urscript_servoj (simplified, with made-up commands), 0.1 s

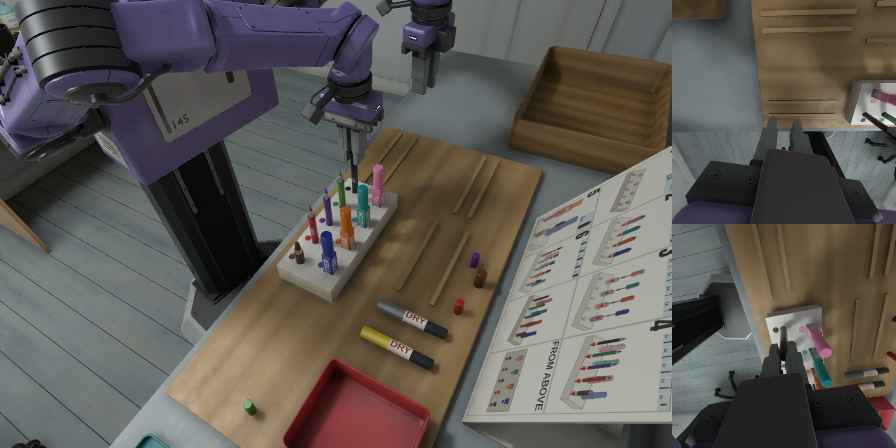R joints 124 -5 70 91 -30 -83 6, 375 121 140, 0 0 -100, 98 20 0, 12. L joints 148 83 48 127 -33 -123 85, 380 330 184, 0 0 -100, 0 -100 0, 21. Torso joints 658. Base. Camera 773 -312 610, -49 46 -74, 74 67 -7
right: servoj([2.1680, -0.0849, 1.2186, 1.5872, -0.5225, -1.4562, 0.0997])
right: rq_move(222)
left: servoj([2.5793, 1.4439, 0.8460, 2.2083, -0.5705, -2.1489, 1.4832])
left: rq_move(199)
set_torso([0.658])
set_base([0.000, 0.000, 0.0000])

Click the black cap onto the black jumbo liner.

right: rq_move(187)
left: servoj([2.5785, 1.4432, 0.8459, 2.2073, -0.5714, -2.1478, 1.4818])
